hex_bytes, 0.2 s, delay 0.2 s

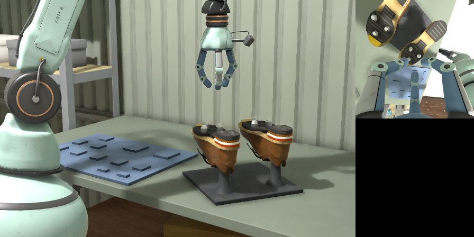R 103 226 1385, 1 100 0, -85 1 -52, 32, tips 0 -24 146, 20 12 146, -21 12 147. Base. Camera 1295, 0 23 97, 100 1 0

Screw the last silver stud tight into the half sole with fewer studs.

7F48777E2800800800C67800800800800800800800800800800800800
